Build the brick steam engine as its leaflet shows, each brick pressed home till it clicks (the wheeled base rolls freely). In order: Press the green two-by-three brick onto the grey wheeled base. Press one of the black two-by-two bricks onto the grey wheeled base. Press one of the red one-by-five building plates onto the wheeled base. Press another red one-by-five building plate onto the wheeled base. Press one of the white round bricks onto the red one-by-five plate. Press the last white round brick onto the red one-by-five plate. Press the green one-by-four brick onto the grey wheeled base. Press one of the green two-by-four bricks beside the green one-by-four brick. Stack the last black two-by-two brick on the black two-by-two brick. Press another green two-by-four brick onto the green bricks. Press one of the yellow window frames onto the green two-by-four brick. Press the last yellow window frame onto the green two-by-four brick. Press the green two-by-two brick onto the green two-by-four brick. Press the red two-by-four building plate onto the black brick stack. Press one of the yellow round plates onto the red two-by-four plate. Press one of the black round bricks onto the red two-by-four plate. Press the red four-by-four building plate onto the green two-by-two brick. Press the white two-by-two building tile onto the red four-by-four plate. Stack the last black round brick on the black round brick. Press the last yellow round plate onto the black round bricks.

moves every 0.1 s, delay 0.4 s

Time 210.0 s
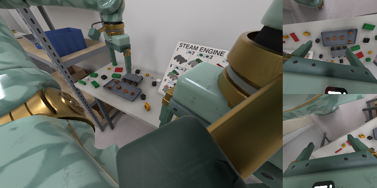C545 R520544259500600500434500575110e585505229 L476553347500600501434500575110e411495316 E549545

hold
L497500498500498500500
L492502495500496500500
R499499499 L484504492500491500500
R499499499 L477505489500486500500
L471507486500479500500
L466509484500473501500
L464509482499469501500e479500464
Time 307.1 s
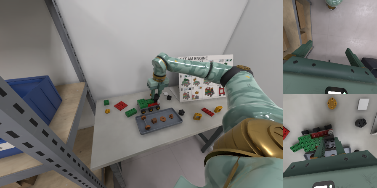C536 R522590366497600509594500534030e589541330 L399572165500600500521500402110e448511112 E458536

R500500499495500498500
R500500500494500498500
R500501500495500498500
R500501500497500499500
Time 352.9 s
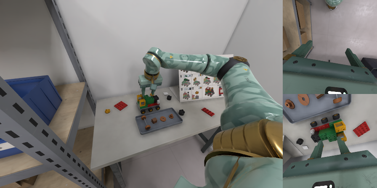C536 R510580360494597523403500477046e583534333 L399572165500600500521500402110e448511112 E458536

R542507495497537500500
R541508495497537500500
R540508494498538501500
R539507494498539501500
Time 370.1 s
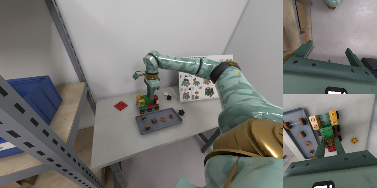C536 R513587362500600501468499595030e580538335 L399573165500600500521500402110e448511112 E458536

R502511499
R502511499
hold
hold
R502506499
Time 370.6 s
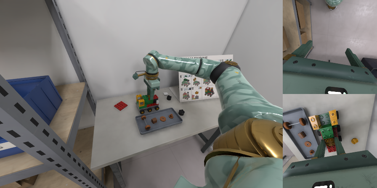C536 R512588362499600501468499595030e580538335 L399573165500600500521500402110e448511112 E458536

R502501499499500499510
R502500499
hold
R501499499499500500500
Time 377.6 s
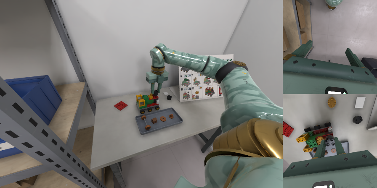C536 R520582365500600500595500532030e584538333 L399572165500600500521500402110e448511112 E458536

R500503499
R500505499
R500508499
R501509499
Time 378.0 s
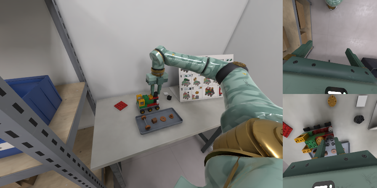C536 R520583365500600500595500532030e585538333 L399572165500600500521500402110e448511112 E458536

R501509500
hold
hold
hold
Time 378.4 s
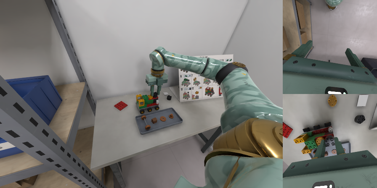C536 R520584365500600501595500531030e585539333 L399572165500600500521500402110e448511112 E458536

R502509500
hold
R502507500
R501502500
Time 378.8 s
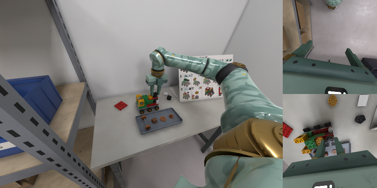C536 R520584365499600501595501531030e585539333 L399572165500600500521500402110e448511113 E458536

R501500499499500499510
hold
hold
R500499500
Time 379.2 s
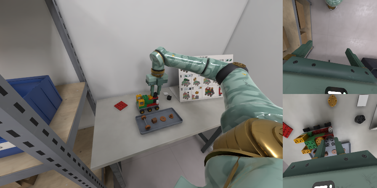C536 R520584365499600500595500531030e585539333 L399572165500600500521500402110e448511112 E458536

R500496500
R500493500
R496488500500499500500
R488484500500497500500
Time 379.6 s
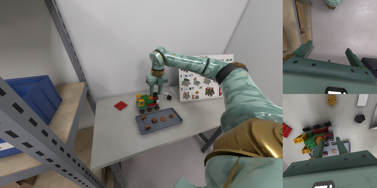C536 R520584364500600500595500531040e585539333 L399572165500600500521500402110e448511112 E458536

R474487500500494500538
R459496499500490500500
R449505498500487500500
R446510498501485500500
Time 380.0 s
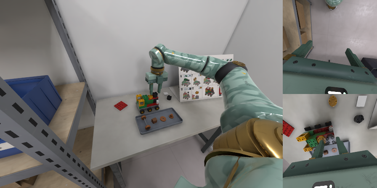C536 R519581364500600500595500532040e584538333 L399572165500600500521500402110e448511112 E458536

R445513498501484500500
R445515499500483501500
R446518499500484501500
R449521499500485501500
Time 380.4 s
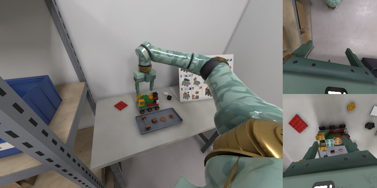C536 R501580364501600499589500547078e571535338 L399572165500600500521500402110e448511112 E458536

R458525498501487501500
R470527499501490501500
R482524500501493501500
R491518500500496501500
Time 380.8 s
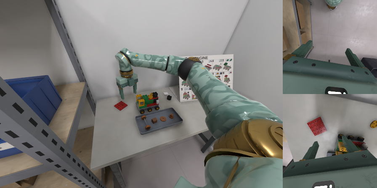C536 R478587363501600499575500566078e549537342 L399572165500600500521500402110e448511112 E458536

R498511500
hold
hold
hold
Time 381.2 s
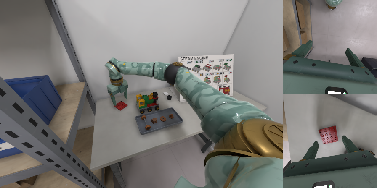C536 R466597363501600500565500576078e535541341 L399572165500600500521500402110e448511112 E458536

R500505499
R500511499
R500514499
R499513500
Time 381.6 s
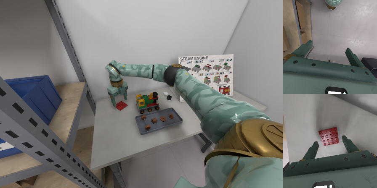C536 R466599363500600500565500576078e535543341 L399572165500600500521500402110e448511112 E458536

R500510500
R500506500
hold
hold
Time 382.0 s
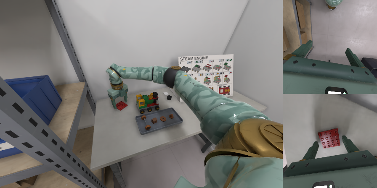C536 R466604363500600500565500576078e535545341 L399572165500600500521500402110e448511112 E458536

R501500499500499500460
R501500499500499500460
R500500500500500500460
R500499500500500500490
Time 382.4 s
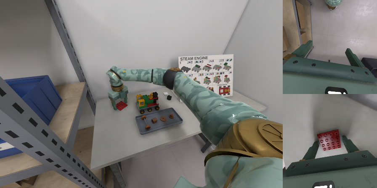C536 R465606363500600500565500576078e534547341 L399572165500600500521500402110e448511112 E458536

R500499500500500500490
R501499500500500500490
hold
hold
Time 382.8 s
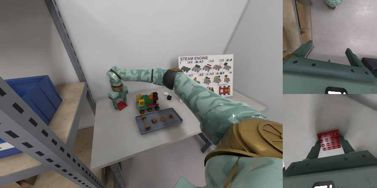C536 R465606363500600500564500576063e534547341 L399572165500600500521500402110e448511112 E458536

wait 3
R500495499
R500489499500501500500
R501478500500503500500
R504468500500507500500
R513459498500512501500
R523454497500515501500
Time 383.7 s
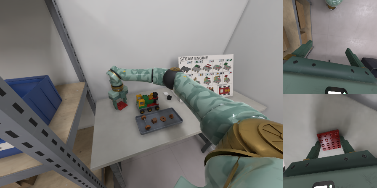C536 R466606363500600500564500577063e535546341 L399572165500600500521500402110e448511112 E458536

R535458496499518501500
R545466494498520501500
R553475493498520502500
R555484493498518501500
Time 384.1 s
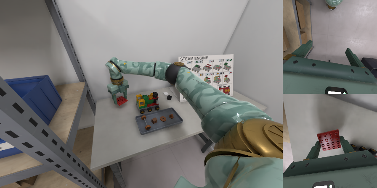C536 R468593362499600500572501569063e538540341 L400572165500600500521500402110e449511112 E458536

R548494494498514501500
R537503495498510501500
R522510497498506500500
R509512498
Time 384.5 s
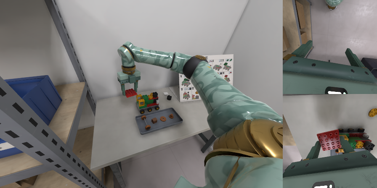C536 R486578360496600500588504547063e557535341 L399572165500600500521500402110e448511112 E458536

R501508499
hold
hold
hold
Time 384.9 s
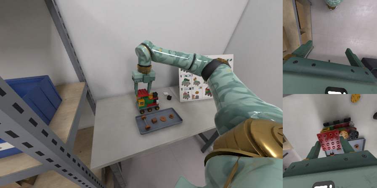C536 R501578359494600498594506532063e572537338 L399572165500600500521500402110e448511112 E458536

R500503500
R500505499
R500505499
R500503499
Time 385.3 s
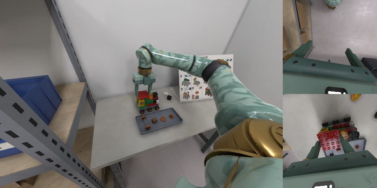C536 R502580358494600498594506532063e573538338 L399572165500600500521500402110e448511112 E458536

R500502498
R500502498
R500501499501500499500
R500501499501500497500
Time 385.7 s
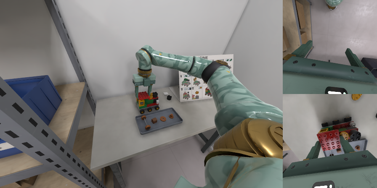C536 R501582358495600498594506532063e573538338 L399572165500600500521500402110e448511112 E458536

R500501499501500496500
R500502500501500496500
R501503500
R501505500
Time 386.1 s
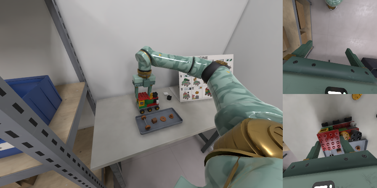C536 R501583358495600499594505532063e573539338 L399572165500600500521500402110e448511112 E458536

R501508500
R500511500
R501513500
R501513500
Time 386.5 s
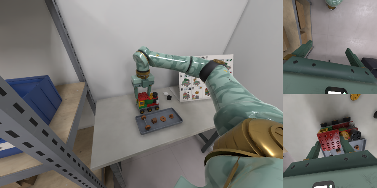C536 R501583358500600500595500532063e571538339 L399572165500600500521500402110e448511112 E458536

hold
R502513500
hold
hold
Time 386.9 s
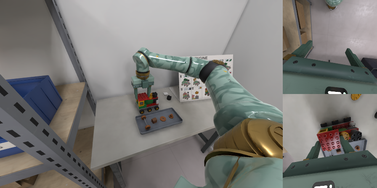C536 R501584358499600500595500532063e570539339 L399572165500600500521500402110e448511113 E458536

hold
R502506500
R502501500499500499510
R501499500
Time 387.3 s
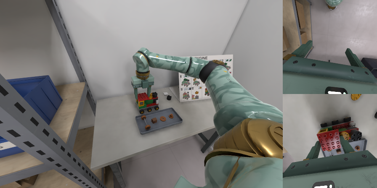C536 R501584358499600501595500532063e570539339 L399572165500600500521500402110e448511113 E458536

hold
hold
hold
R501496500
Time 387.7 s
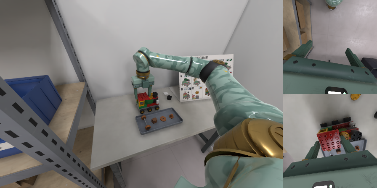C536 R501584358500600500595500532073e571538338 L400572165500600500521500402110e448511112 E458536

R501490500
R502482501500495500500
R504477503500488500473
R510474509499480500500
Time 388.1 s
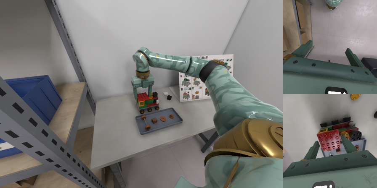C536 R501584358500600500595500532073e570538339 L399572165500600500521500402110e448511112 E458536

R518475515499473499500
R525480521499469499500
R528485524499467499500
R530490525499467499500
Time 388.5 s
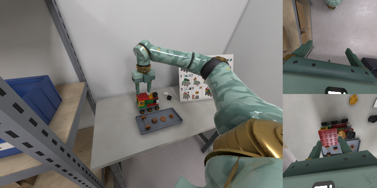C536 R503576359500600500590500543046e571535338 L399572165500600500521500402110e448511112 E458536

R532494526499468499500
R534498528500470499500
R536500530500471498500
R537505531500474498500
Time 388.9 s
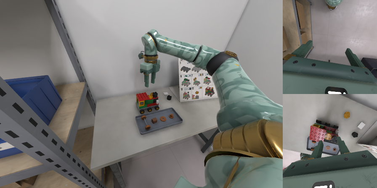C536 R513568368501600498561500579046e574530336 L399572165500600500521500402110e448511112 E458536

R538512532500476498500
R536523530500481498500
R533533527500485498500
R526543521501488498500
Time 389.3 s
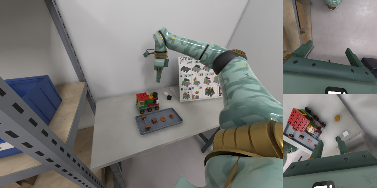C536 R528567380504600499522500598046e578528334 L399572165500600500521500402110e448511112 E458536

R519549515501491498500
R511545508501495498500
R505538504
R501525501
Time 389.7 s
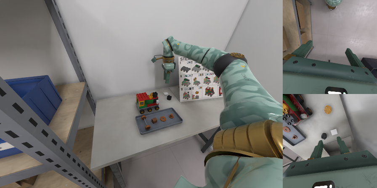C536 R543578393506600499496501600046e580531334 L399572165500600500521500402110e448511112 E458536

R501516500
R500507500
hold
hold
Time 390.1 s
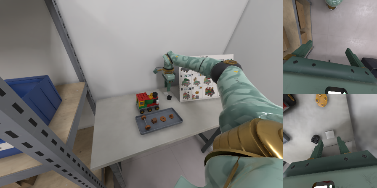C536 R547596396509600500489501599046e581538335 L399572165500600500521500402110e448511112 E458536

hold
hold
R500505500
R500510500
R500514500
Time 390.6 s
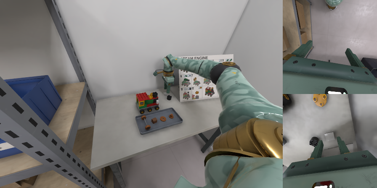C536 R547599396509600501490500599046e581539335 L399572165500600500521500402110e448511112 E458536

R500513500
R500510499
R500506499
hold
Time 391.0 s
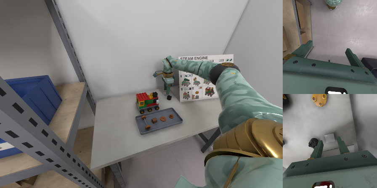C536 R547602396509600501489500599046e581540335 L399572165500600500521500402110e448511112 E458536

R500500500
R500499500500500500460
R500499500500500500460
R500500500500500500460
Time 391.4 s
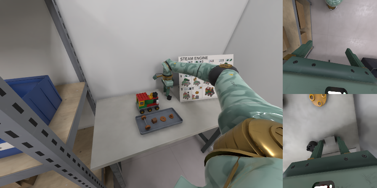C536 R547606396509600501489500599046e580541335 L399572165500600500521500402110e448511112 E458536

R500500500500500500490
R500499500500500500490
R501499500500500500490
hold
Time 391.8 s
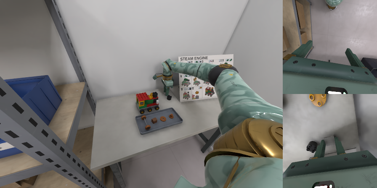C536 R547606396509600501490500599031e580541335 L399572165500600500521500402110e448511112 E458536

hold
R500500499
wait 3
R500495500
R500490500
R499480499e501490499
R496472496500499500500
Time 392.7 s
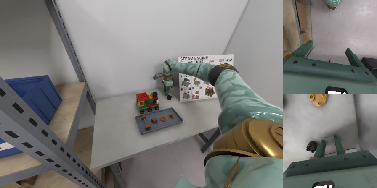C536 R547606396509600501489500599031e580541335 L399572165500600500521500402110e448511112 E458536

R488463490500497500500
R481459484500496500500
R472462477500495500500
R465468471499495500500
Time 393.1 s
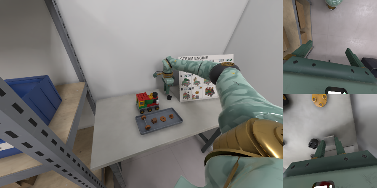C536 R546600396508600501489500599031e580539335 L399572165500600500521500402110e448511112 E458536

R460476466499494499500
R459482465499494500500
R457486463499494500500
R457488463499495500500
